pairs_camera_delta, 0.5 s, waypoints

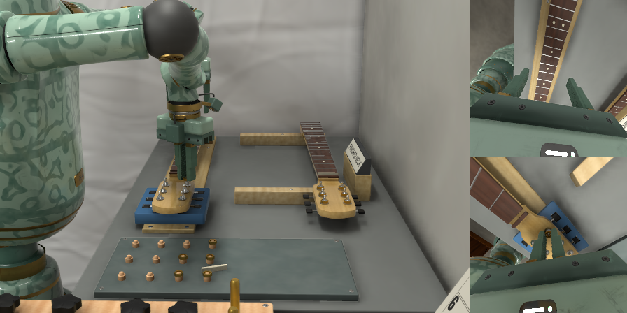R -100 36 1285, 1 96 29, 86 14 -49, 12. L -114 -119 1531, 1 96 29, 100 0 -3, 75. Base. Camera 469, -1 -96 -29

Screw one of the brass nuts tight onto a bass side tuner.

R: position x=+0 y=+10 z=+3 rotation rx=+0.6 ry=+31.7 rz=+9.7 grip=-12 | L: position x=+1 y=+1 z=+0 rotation rx=-0.5 ry=-0.1 rz=-0.2 | base forward=+0 left=+0 turn_left=+0.0
